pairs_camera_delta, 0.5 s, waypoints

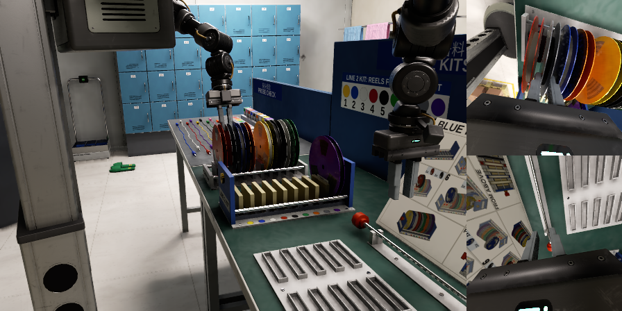R 324 70 698, 3 96 28, -97 10 -23, 22. L -21 -92 1188, 11 99 -5, 97 -10 24, 14. Base. Camera 413, -3 -96 -28

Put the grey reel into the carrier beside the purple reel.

R: position x=+0 y=+0 z=+0 | L: position x=+20 y=-149 z=-125 rotation rx=-0.1 ry=+0.1 rz=+0.1 grip=-4
